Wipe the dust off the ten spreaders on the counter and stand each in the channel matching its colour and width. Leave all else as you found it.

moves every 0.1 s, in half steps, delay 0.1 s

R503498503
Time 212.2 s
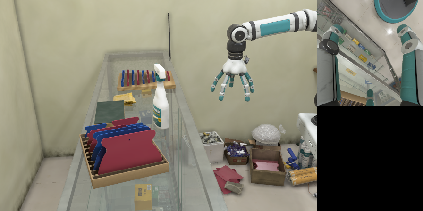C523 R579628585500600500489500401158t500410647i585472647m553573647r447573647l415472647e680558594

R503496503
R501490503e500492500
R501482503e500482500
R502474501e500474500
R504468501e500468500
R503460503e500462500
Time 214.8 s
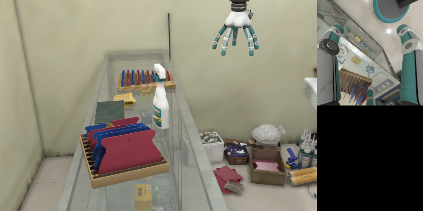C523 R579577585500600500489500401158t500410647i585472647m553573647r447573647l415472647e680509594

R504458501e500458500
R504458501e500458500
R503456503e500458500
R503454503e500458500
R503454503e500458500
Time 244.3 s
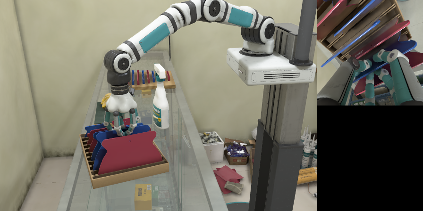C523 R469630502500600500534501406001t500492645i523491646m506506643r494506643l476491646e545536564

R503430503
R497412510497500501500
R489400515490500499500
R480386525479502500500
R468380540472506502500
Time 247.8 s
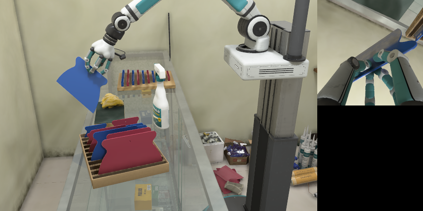C523 R424604598443582494466469411001t500492645i524491646m506506643r494506643l476491646e548503621

hold
hold
hold
hold
hold
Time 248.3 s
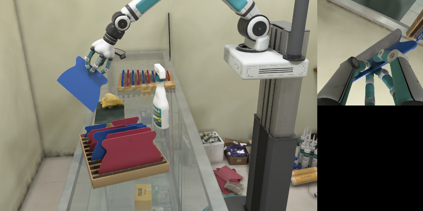C523 R424604599443582494466469411001t500492645i524491646m506506643r494506643l476491646e547503621

R510506514494504505500
R521516526491510510500
R532528539483516514500
R541538549476520517500
R550546562470526522500
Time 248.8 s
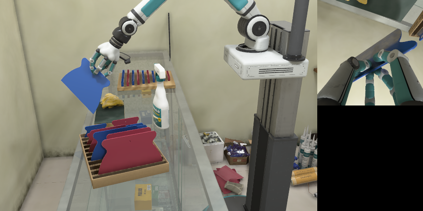C523 R430610606435575491460456420001t500492645i524491646m506506643r494506643l476491646e550500625

R558552569463528524500
R566554577459524525500
R569554580455520522500
R570552585453514517500
R567548586450508513500
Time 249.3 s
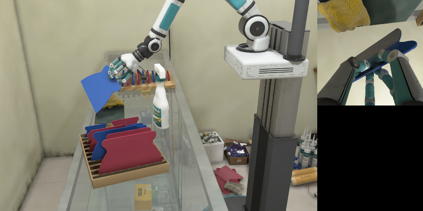C523 R446624625419556481458423452001t500492645i524491646m506506643r494506643l476491646e548501636

R563540581451504510500
R556534570456502507500
R543524551465502506500
R531516535476502503500
R515506517489500503500
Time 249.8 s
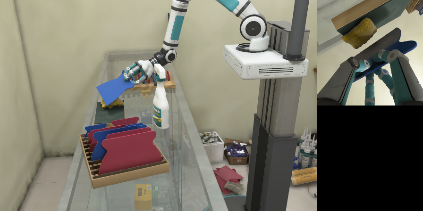C523 R458632641416542466462409483001t500492645i524491646m506506643r494506643l476491646e543509653

R506500506
hold
R502498501500500500500
hold
R502502501
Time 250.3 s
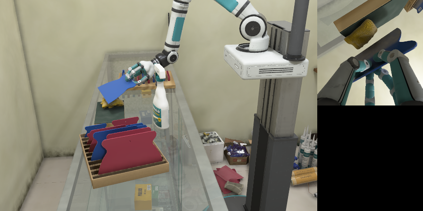C523 R459632642416541465462409485001t500492645i524491646m506506643r494506643l476491646e543510654

R499526502
R499554504
R499576504
R501582503
R506572495500498500500
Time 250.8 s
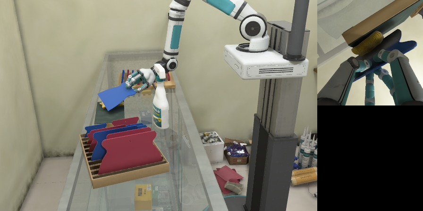C523 R458647642416540465463409485001t500492645i524491646m506506643r494506643l476491646e534523657

R510554488498494499500t500503501i505500501l495500501
R514530481499488497500t500506500i507500502l492502502
R518514476499484497500t500510497i509502501l490504502
R535504463497472495500t500511496i507507500l490507501
R551500451495462494500t500511494i503509498l493508500
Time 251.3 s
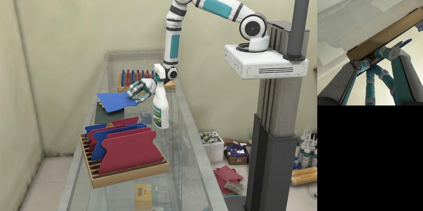C523 R462655636421540453465408482003t500492648i531487648m506508643r495509644l469489648e531530659

R559498458495462494500t500511492i498511498r508488491l499509499
R558500468495468494500
R546500481497476495500t500501498i495504500l509497499
R531500489497484495500t500501497i494507499l513494498
R509498497499496496500t500502496i494510499l513494498
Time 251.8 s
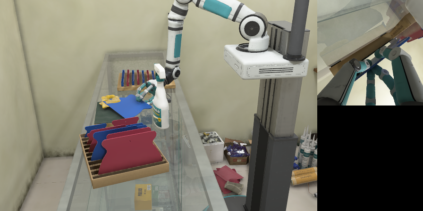C523 R475655628436539434468408476003t500491647i530486648m506507643r495509644l473490647e532530663

R488498505501506496500t500505495i492513497l511496497
R469498513503516499500t500508495i491513495l505499498
R453498523504526501500t500511496i490513495l496504500
R446500538504536501500
R446500552506542502500
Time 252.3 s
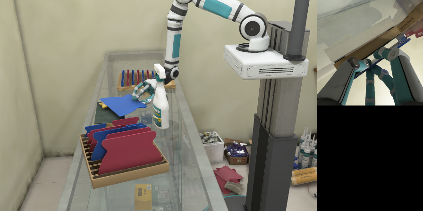C523 R465655633425540447466408480003t500492646i527488647m506508643r494509644l478489645e531530660

R454500567508546501500
R465498579508548501500t500503498i502504500l492503502
R482498583508548501500t500504497i504505500l489506503
R499500584508546501500t500506496i506506500l487506503
R512500575507542498500t500508496i506507500l490507502
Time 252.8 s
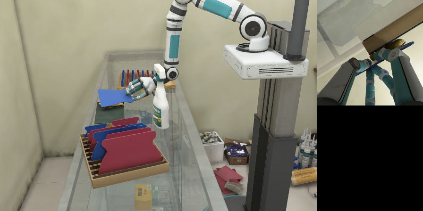C523 R457655653410540483462408489004t500491647i528491646m505509643r494508644l469488648e531530659

R518500562507536498500t500509495i504507500l497510499
R518498543507526498500t500511495i501505500l504512497
R515500526504516499500
R506500506503504499500
R497502489501494498500
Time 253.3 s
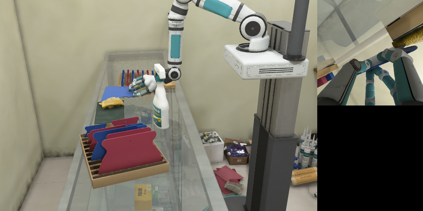C523 R460655664408540501460408495003t500493647i531495647m505510643r494508644l469488648e531529658

R486500466501482498500t500501499i495495500
R481500448499472497500t500501497i492492499
R486500431497464497500t500502496i490493498
R497502422495458496500t500505494i491496497
R511502418495454496500t500508495i495501498m492490492
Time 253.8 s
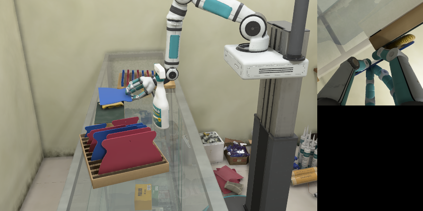C523 R456655649411540477462408488004t500490646i522485646m506508643r494508644l469489648e531530658

R525502422493454496500t500511495i501507499m492489491
R533502429493456496500
R536502434495460494500t500505499i508508502
R535502442495464494500t500506499i511507503l503504499
R530502451495470494500t500509498i512507503l503503499
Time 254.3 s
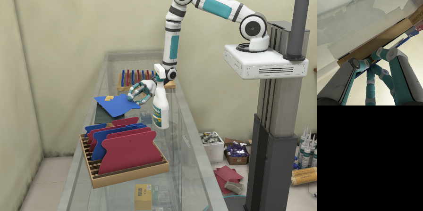C523 R464656629427540445465408479003t500491647i527485647m506507643r495509644l470494647e530531658

R523502467497480495500t500511495
R516500482499488497500t500511493i502510499
R505498497499496497500t500511491i495512497l501501499
R494500511501504498500
R483500526502516501500
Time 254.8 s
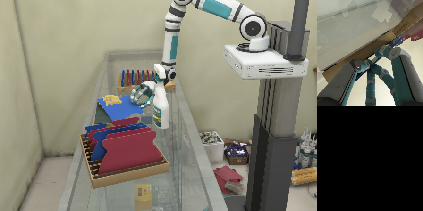C523 R466656625432540438466409477003t500492647i531486648m507506642r496509644l472495646e530531658

R475500540502524501500
R469498553504532501500
R466498563506538502500
R468500569508542502500
R470500574508544502500t500503499i495507498
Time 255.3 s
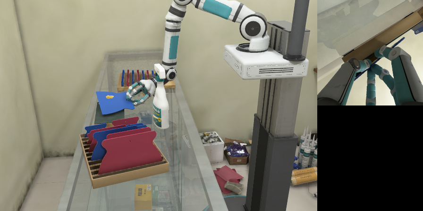C523 R458656639417540461464408484004t500492646i531487648m507508643r496510644l472493646e530531658

R476502576508542501500t500504498i491510496l502504499
R481502574509540499500t500506497i491513495l503505498
R487502567509538499500t500509495i491513495m491488491l503507498
R490500558509532499500t500511494i492513495
R495502542507524498500t500511494i495509497m494486491l503510498
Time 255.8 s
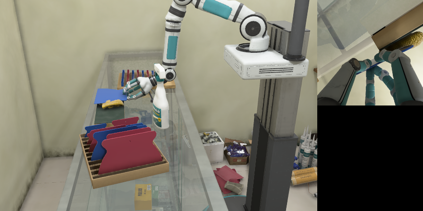C523 R452656658409540491461408491003t500493646i524495645m505510643r494508644l472488647e530531657

R500500527505516497500
R502500513
R502500507
hold
hold
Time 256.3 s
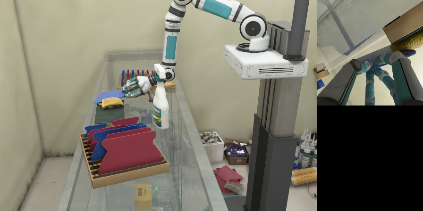C523 R452656661409540498460409493003t500495646i524498644m504511644r493508644l472488647e530531657

R504474501
R504446501
R504420501
R498406506503502499500t500498500i506488503l503506498
R482406532506514489500t500497500i510486504
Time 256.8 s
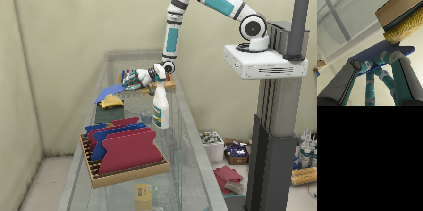C523 R452641662409541499459409492002t500494646i524494645m506509643r494508644l473492646e537518654

R466418561507526477500t500497500i510486504
R465436583509528465500t500502499i509493503l503504499
R474454595509522457500t500506498i504504501
R484464604509514452500t500510496i496512498
R492468611507508450500
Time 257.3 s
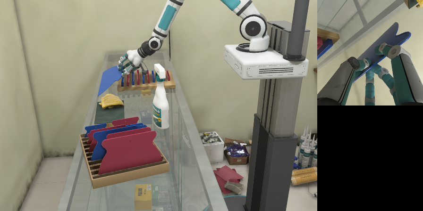C523 R445627684428567520431427496000t500490647i533484649m507503641r496505642l474493646e548504653

R496468618504504449500t500505498
R499468623499502449500t500508496i498504499m492491492
R504466627494498452500t500511494i499504500l503505499
R508466622490496457500t500513492
R509470610486494466500t500515490l502505498
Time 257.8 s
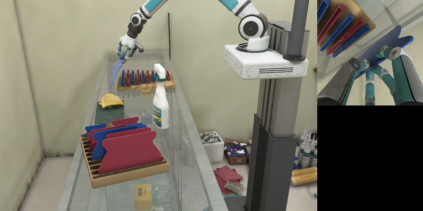C523 R445619716463591518407463496000t500491647i532487648m507504642r496506642l474493646e547510665

R510474600484494472500t500516489i500504499m492491492
R512476590484494478500
R513478579486492483500
R515484559491492489500t500503499
R513488540496494492500t500504499
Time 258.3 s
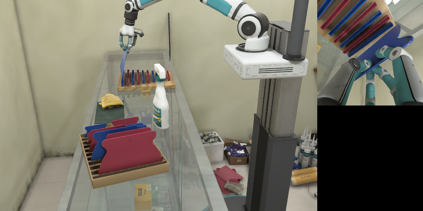C523 R448614738481598503402481494000t500492646i532487648m507505642r496506643l474494645e542529680

R509490519t500506498
Rt500509496
R503496497500500500500t500510494
Rt500511492
hold
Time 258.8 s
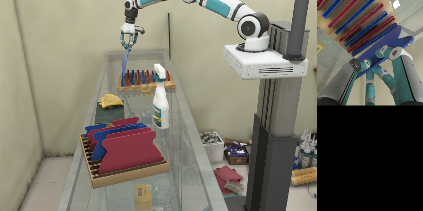C523 R449613741482598502402483492000t500492647i532487648m507505642r496506643l474493645e542532681

hold
hold
R502498494
R502498492
hold
hold
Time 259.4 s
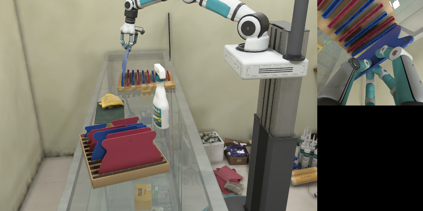C523 R449614740482598502402483492000t500492646i532487648m507505642r496506643l474493645e542531681

hold
R504512499497510501500
R506526500495518503500
R506532500497514503500
R503526499499506502500
